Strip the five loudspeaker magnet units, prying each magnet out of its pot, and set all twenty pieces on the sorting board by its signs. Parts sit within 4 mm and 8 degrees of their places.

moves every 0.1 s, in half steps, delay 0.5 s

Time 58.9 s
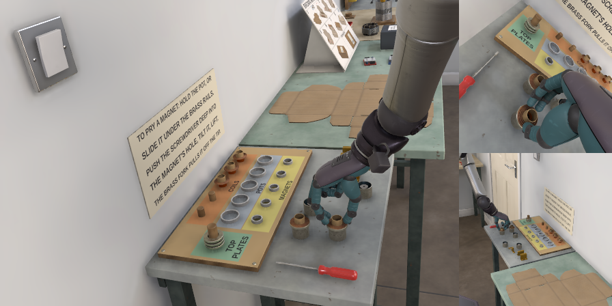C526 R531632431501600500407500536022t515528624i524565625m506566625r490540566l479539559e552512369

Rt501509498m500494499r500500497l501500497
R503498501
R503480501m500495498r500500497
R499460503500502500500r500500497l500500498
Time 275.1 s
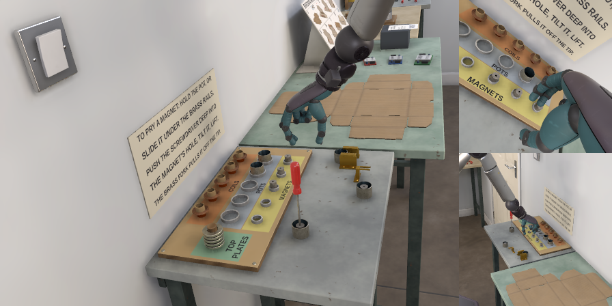C526 R526617490500600499407501536043t515518625i524576625m506576625r490540566l478540559e586487458

R508508502
R518518508498502501500e482512497
R529528514e468518493
R541536520498504501500e454524487
R552538526498504501500e444530483
R560536533e436534477
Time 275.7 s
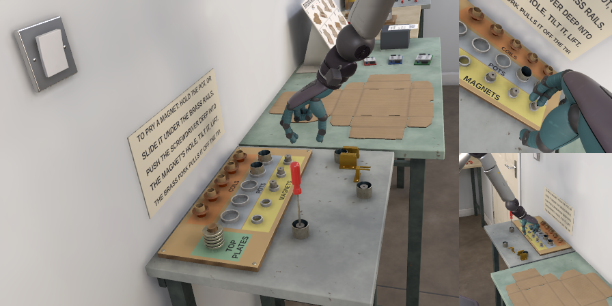C526 R527617490500600500407500536043t515518625i524576625m506576625r490540566l478540559e586487458

R562528536e432538470
R562516536e432540465
R559504535e433540463
R553492532502498499500e439538461
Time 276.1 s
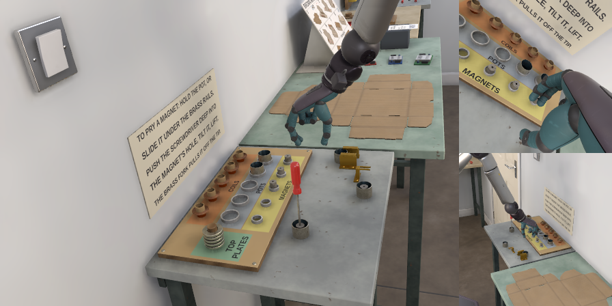C526 R531621493500600499407500538043t515518625i524576625m506576625r490540566l478540559e580490457

R544484528503496501500e447534464
R532482523e457528469
R523484517502496499500e468522477
R515488510502498499500e479514484
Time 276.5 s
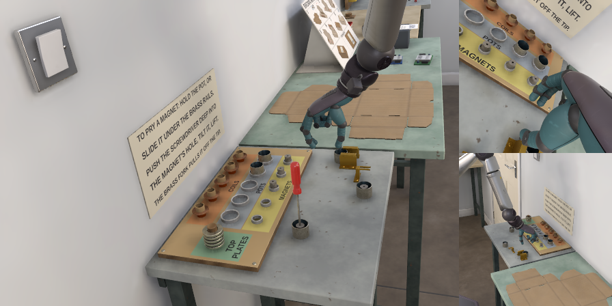C526 R541626498500600498408500538043t515518625i524576625m506576625r490540566l478540559e570496452

hold
hold
hold
R501520497
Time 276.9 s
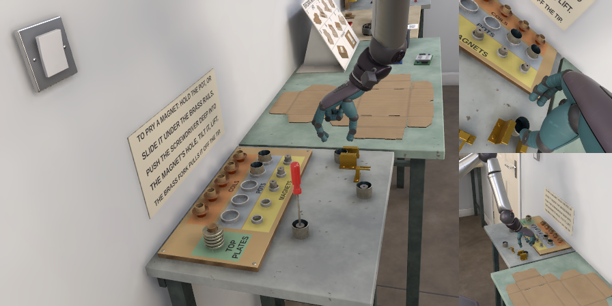C526 R547624503499600499407500537043t515518625i524576625m506576625r490540566l478540559e562501447

R501542497
R500562496
R501566497
R501558497
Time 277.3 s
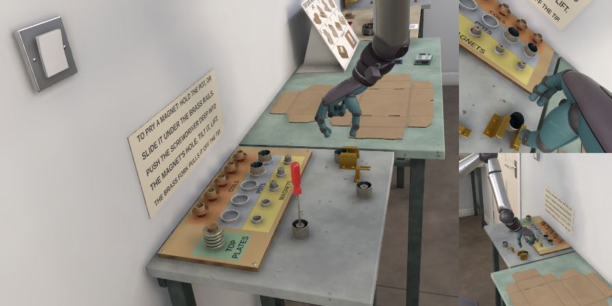C526 R549623504500600500407500536043t515518625i524576625m506576625r490540566l478540559e561502446

R503548498
R502530499
hold
hold
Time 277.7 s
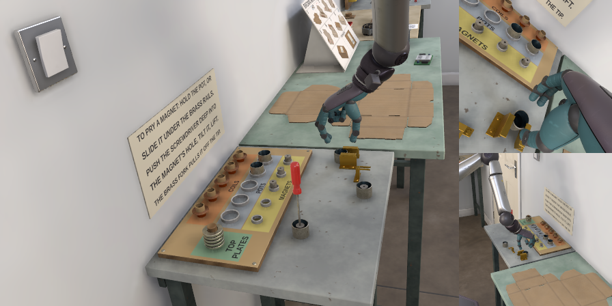C526 R548629504500600500407500536043t515518625i524576625m506576625r490540566l478540559e559508448

Rt500506499i500495500m500496500
hold
Rt500505500i500495500m500496501
Rt500503500i500495500m500496500
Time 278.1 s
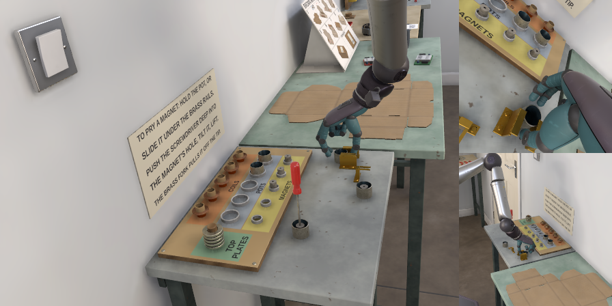C526 R548637504500600500407500536043t515518625i524576625m506576625r490540566l478540559e559513451

Rt500503500i500495500m500496500
Rt500504500i500495500m500495500
Ri500495500m500495500
Rt500499500i499500500m500498500
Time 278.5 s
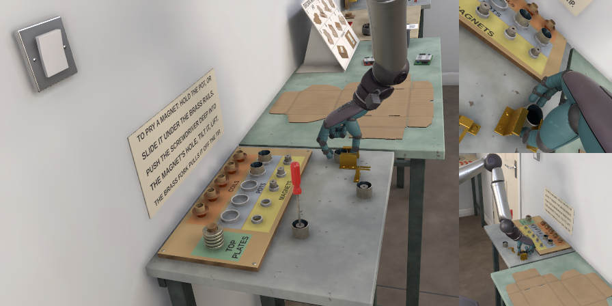C526 R548637504500600500407500536035t515522624i524572625m506573625r490540566l478540559e558513451

Rt500504499i499499499m500499499r500500499
Rt501509498i499497499m500498499r500500497l501500498
R500498500t501511498i500496499m500497499
R490498503i500495499m500496499r500500497l501501497
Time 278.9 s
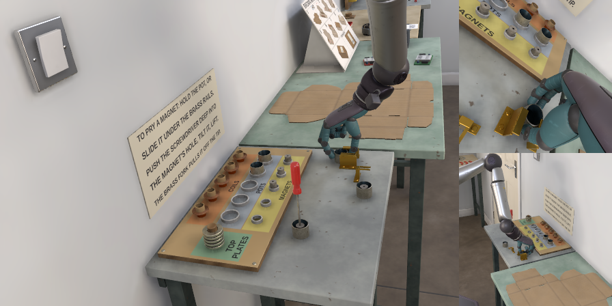C526 R548637504500600500407500536028t515525624i524567625m506569625r490540566l478540559e559513451

R479498507i500494499m500495498r500500497
R469500511t500509498r500500497l500500498
R465496511r500500497l500500498
R474480508
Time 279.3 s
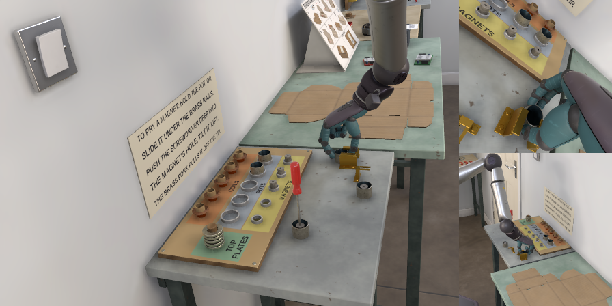C526 R548637504500600500407500536027t515525624i523567625m506568625r490540564l479540558e559513451

R483458503t501510498r500501497l500501498e498476480
R481432495e502450467
R468418484
R437432471r500501498l500501498
